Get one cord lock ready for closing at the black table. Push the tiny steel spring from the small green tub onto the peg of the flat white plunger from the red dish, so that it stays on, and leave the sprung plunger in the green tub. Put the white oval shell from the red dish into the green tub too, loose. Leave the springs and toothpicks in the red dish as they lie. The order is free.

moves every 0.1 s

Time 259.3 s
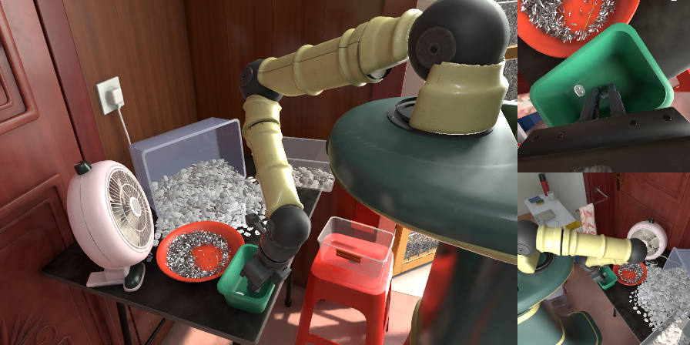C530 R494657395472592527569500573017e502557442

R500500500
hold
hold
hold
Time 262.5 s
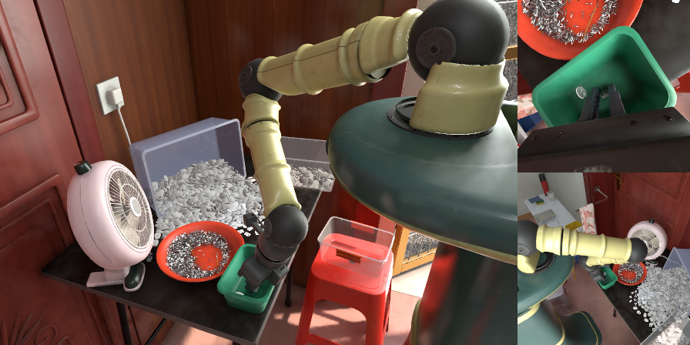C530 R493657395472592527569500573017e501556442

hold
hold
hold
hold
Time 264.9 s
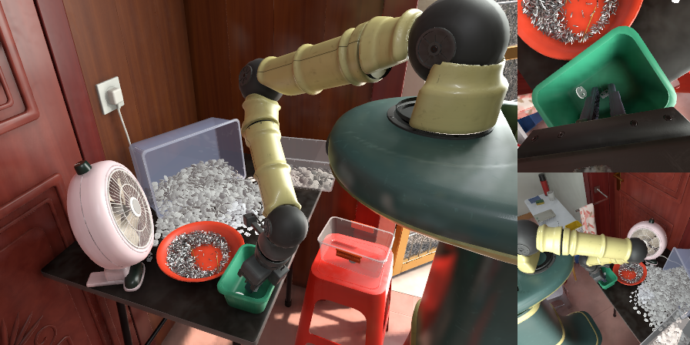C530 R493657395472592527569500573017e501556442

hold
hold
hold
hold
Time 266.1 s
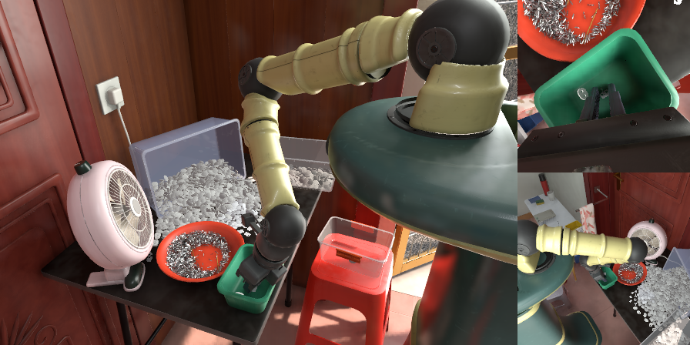C530 R492657396472592527569500573017e501556442

R496500502
hold
R499500500500501500504
hold
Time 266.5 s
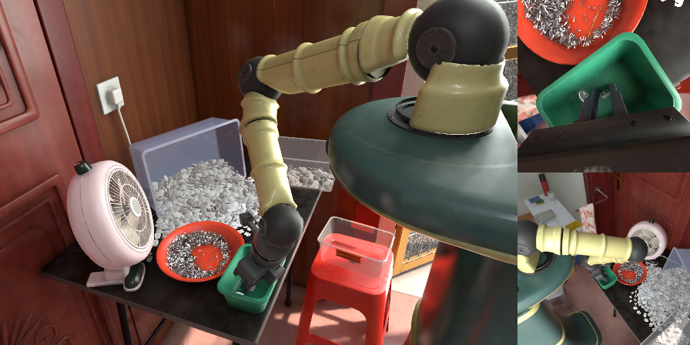C530 R491657396472592527569500572021e501556442

hold
hold
hold
hold
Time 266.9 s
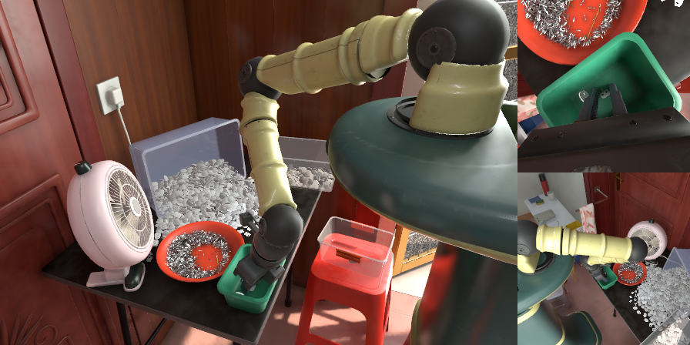C530 R491657396472592527569500572021e501556442

R500499500500499500505
R500495500
R500491500500496499500
R500493499500485498500
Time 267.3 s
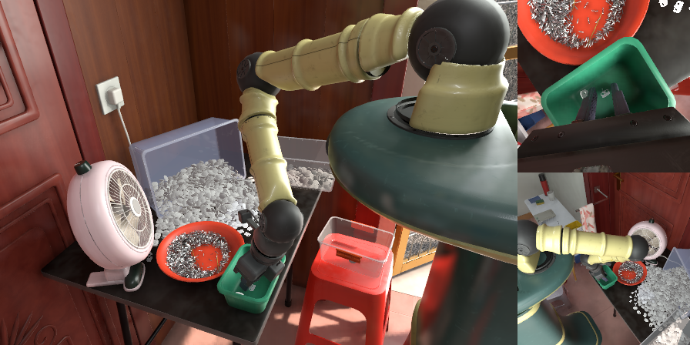C530 R491655396472592526567499574026e500553443

R499498498501474496500
R499500498501470495500
R499500498501469495500e483475490
R500500499501469495500
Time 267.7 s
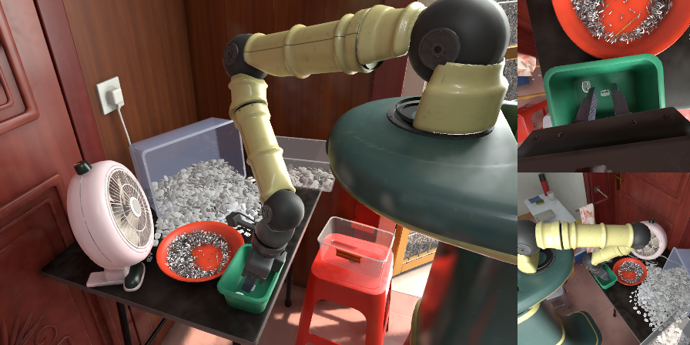C530 R491654395469594513524495597026e494544440

R500500499502469495500
R500499498502469495500
R500500498501469495500
R501500498501469495500e483479481
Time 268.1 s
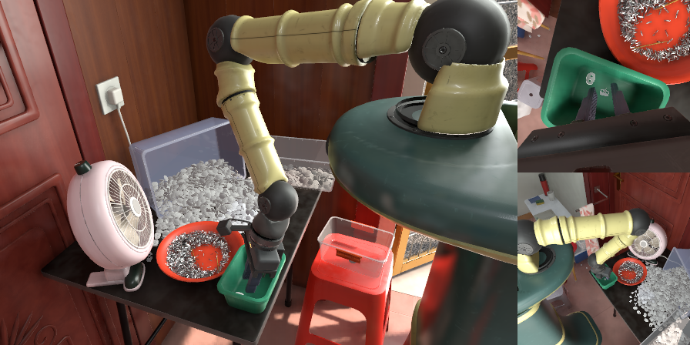C530 R491654395472596502481492598026e487534434

R501500499501469495500
R501500499501469495500
R501500499501469495500
R501500499501469495500
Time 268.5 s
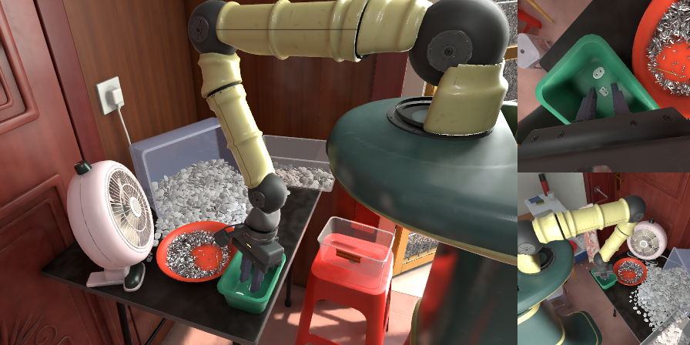C530 R491655394481598492437494578026e481527426

R501499500502469495500
R502500500502469495500
R502501500501472495500
R501503500501481496500
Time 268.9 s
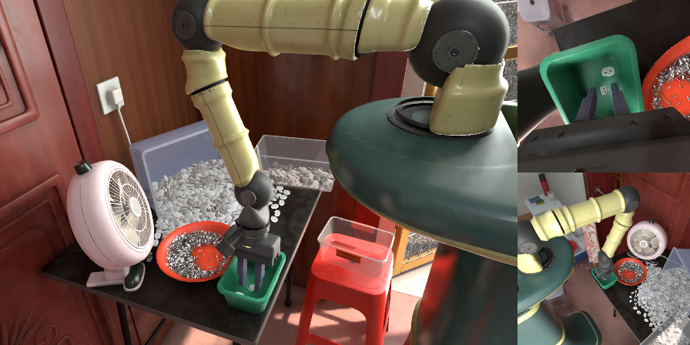C530 R492655394495599488407499538026e476523416

R500505500501491498500
R500504500
hold
hold
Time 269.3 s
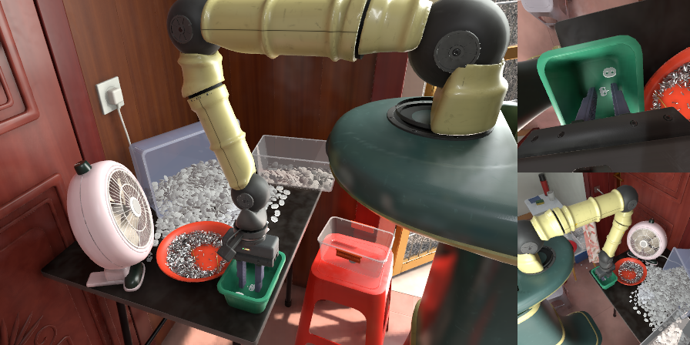C530 R492656394496599488406500533026e475523414

hold
hold
hold
hold
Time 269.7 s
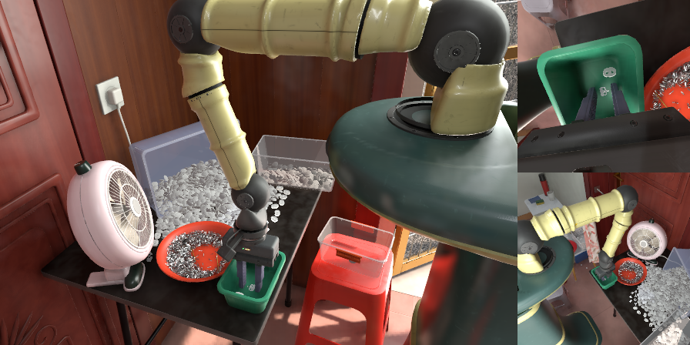C530 R492656394496599489406500534026e475523414

hold
hold
hold
hold
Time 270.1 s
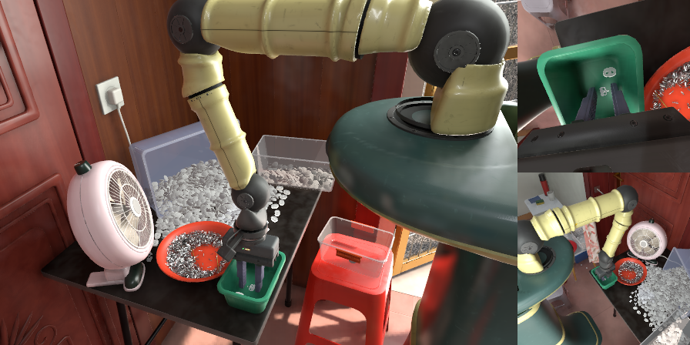C530 R492656394496599489406500534026e475523414

hold
hold
hold
hold
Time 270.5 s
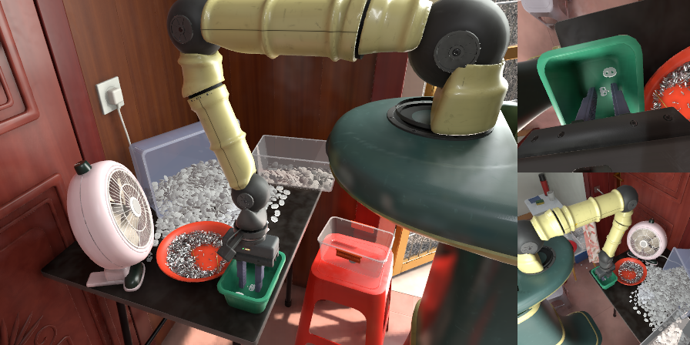C530 R492656394496599489406500534026e475523414

hold
hold
hold
R500501500500502500500
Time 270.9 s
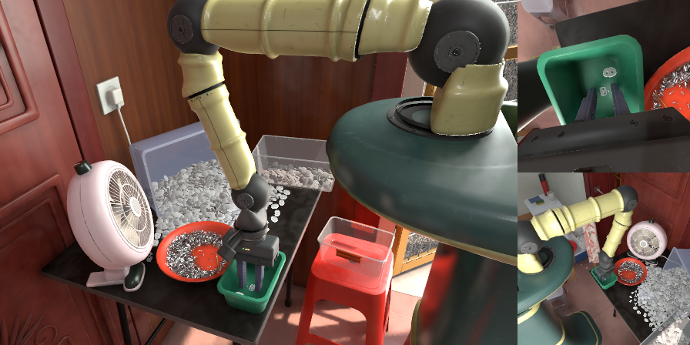C530 R492656394496599489406500534026e475523414

R499501500500503500500
R499502499
R499502499
R500502500
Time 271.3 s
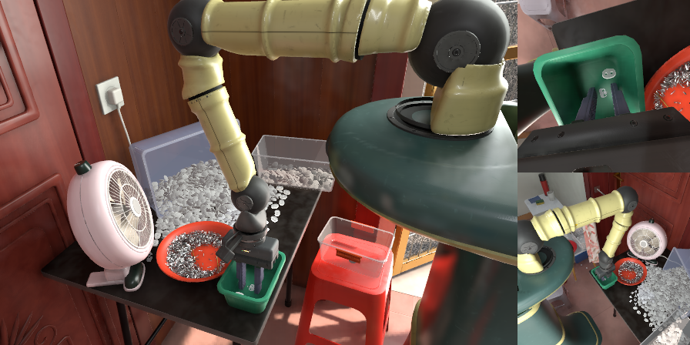C530 R491657394496599489407500536026e475524414

R500502500
R500500500
hold
hold
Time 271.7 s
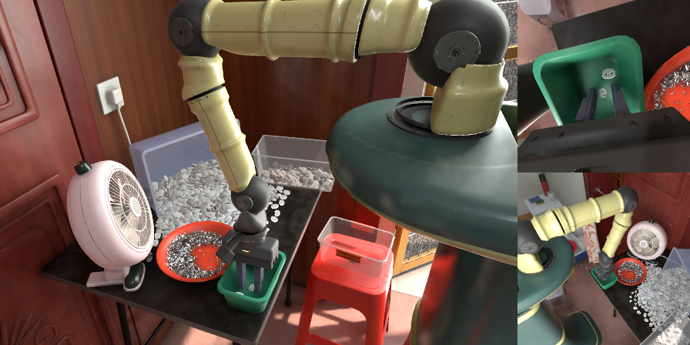C530 R491657394496599489407500536026e475524414

hold
hold
hold
hold
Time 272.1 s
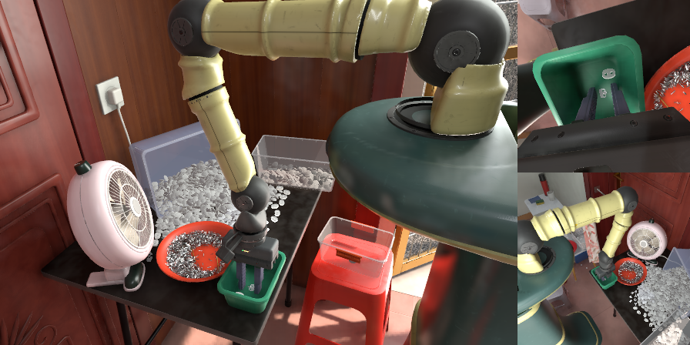C530 R491657394496599489407500536026e475524414

R500500500500500500497
hold
R500499500500500500497
hold
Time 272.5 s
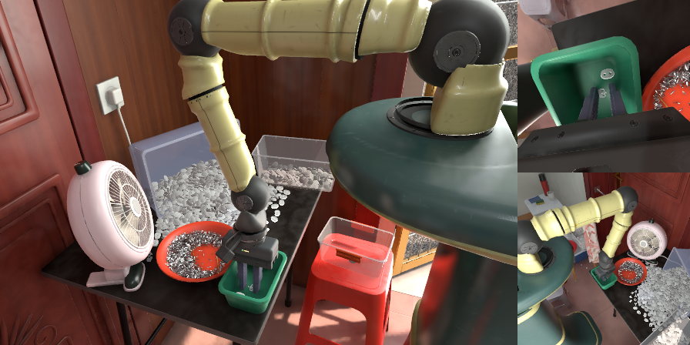C530 R491657394496599489407500536020e475524414

R501500500500500500497
R501500500
R500500500500500500497
hold
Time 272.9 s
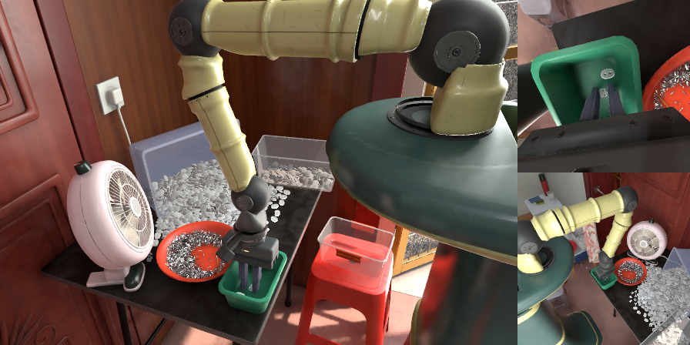C530 R491657394496599489407500536016e475524414

hold
hold
hold
hold
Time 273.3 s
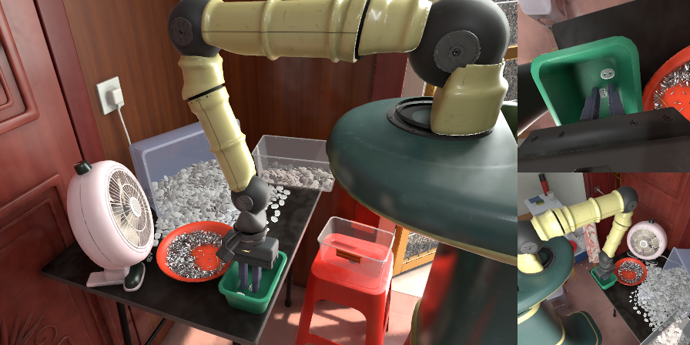C530 R491657394496599489407500536016e475524414

hold
hold
hold
hold
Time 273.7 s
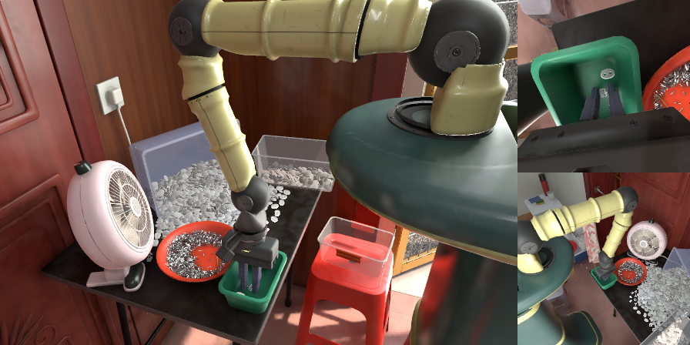C530 R491657394496599489407500536016e475524414

hold
hold
hold
hold
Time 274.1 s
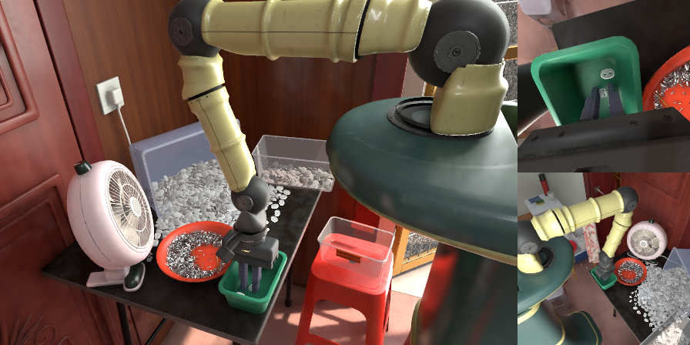C530 R491657394496599489407500536016e475524414

hold
hold
hold
hold
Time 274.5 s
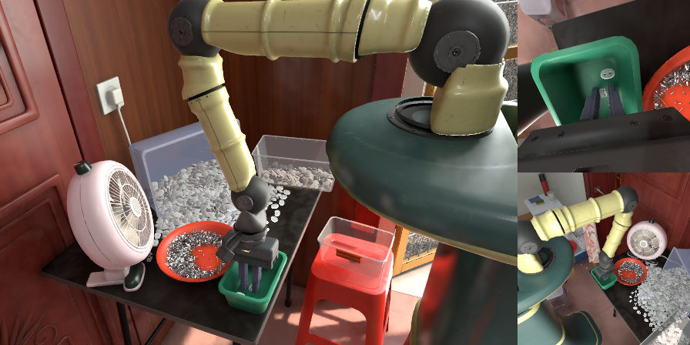C530 R491657394496599489407500536016e475524414

hold
hold
hold
hold
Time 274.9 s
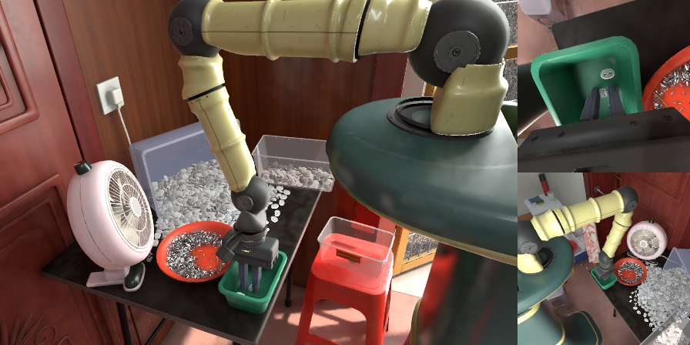C530 R491657394496599489407500536016e475524414

hold
hold
hold
hold
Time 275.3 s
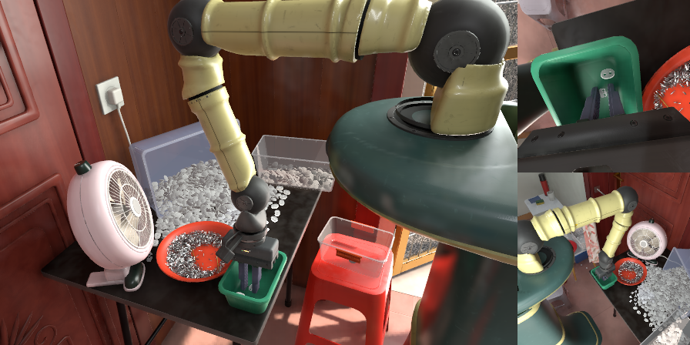C530 R491657394496599489407500536016e475524414

hold
hold
hold
hold
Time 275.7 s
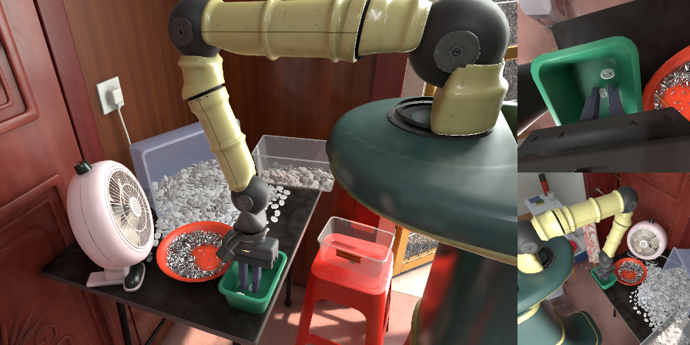C530 R491657394496599489407500536016e475524414

hold
R500500500500500500507
hold
hold
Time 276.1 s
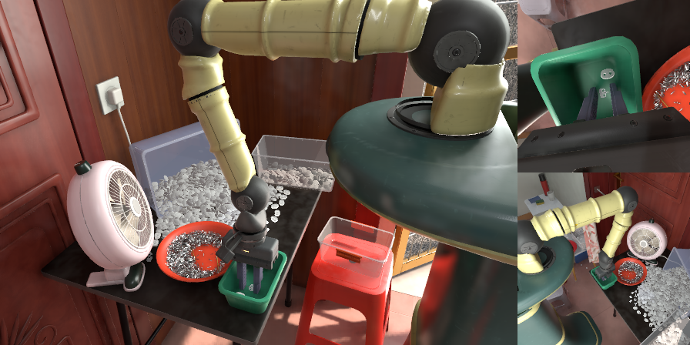C530 R491657394496599489407500536023e475524414

hold
R500498500
R500493500
R500486500498502501500
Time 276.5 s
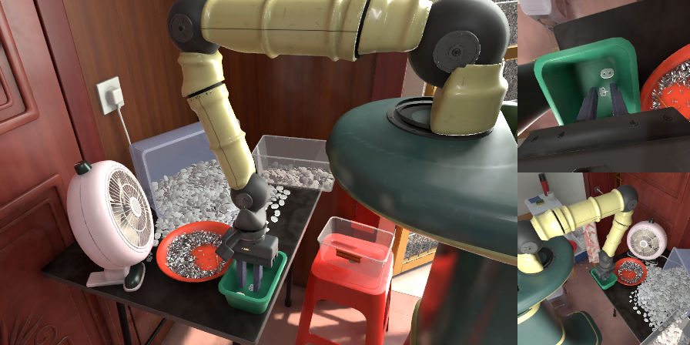C530 R491655394496599488407500537023e475523414

R500473500493507505500
R500462501488511509540
R501461502486513511540
R500465502485514512540
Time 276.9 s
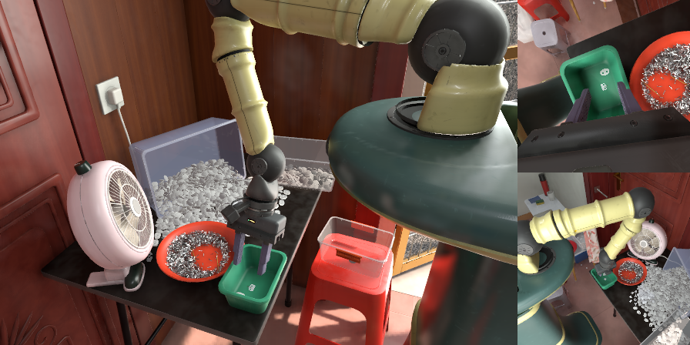C530 R491640394479594474415495552059e488514435

R500470502484516513540e565502565
R501475503483516513540e574512562
R502477504482516513522e582521555
R502478504482517514500
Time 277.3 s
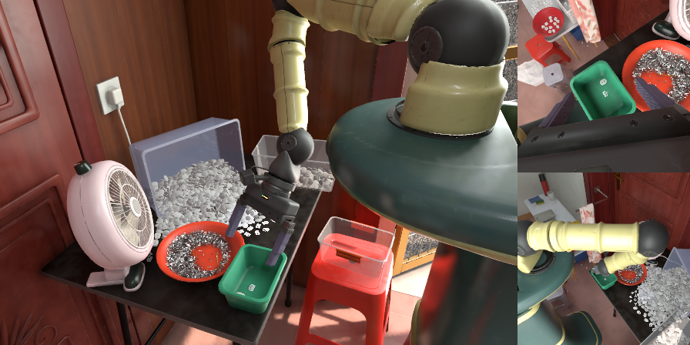C530 R492629396454580461431495572110e519517461

R502478504483517514500
R501480505485515512500
R500488503490508507500
hold
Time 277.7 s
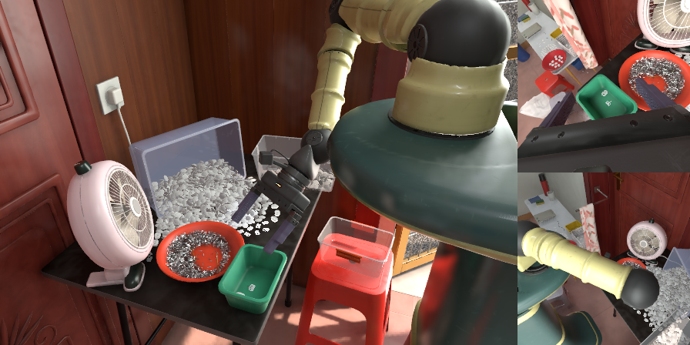C530 R493623397436564457445501583110e552528471

hold
hold
hold
hold
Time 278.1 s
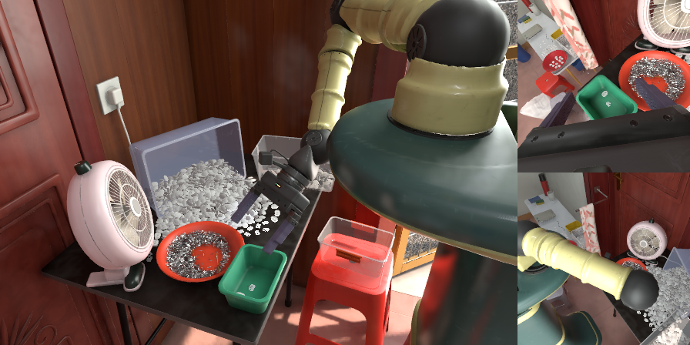C530 R492623397436564457445501583110e553528471

hold
hold
hold
hold
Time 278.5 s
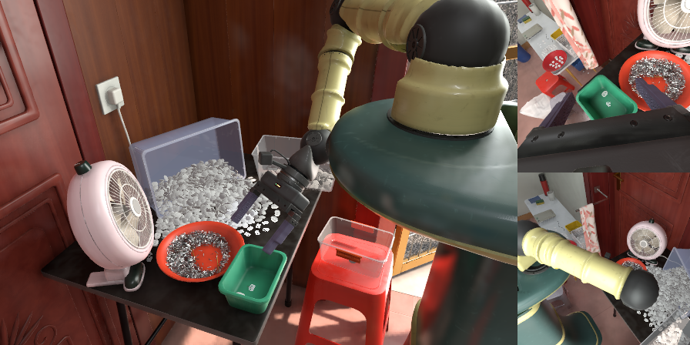C530 R492623397436564457445501583110e553528471

hold
hold
hold
hold
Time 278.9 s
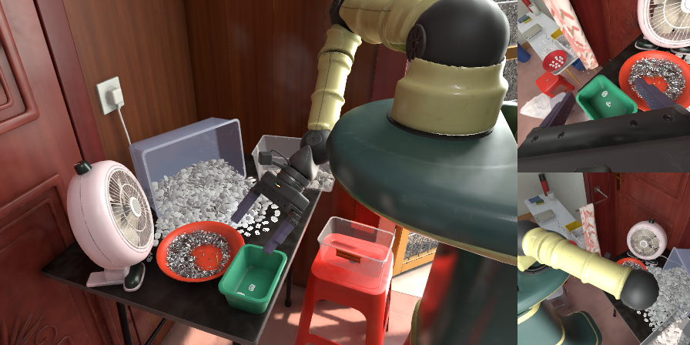C530 R492623397437564457445501583110e553528471

done
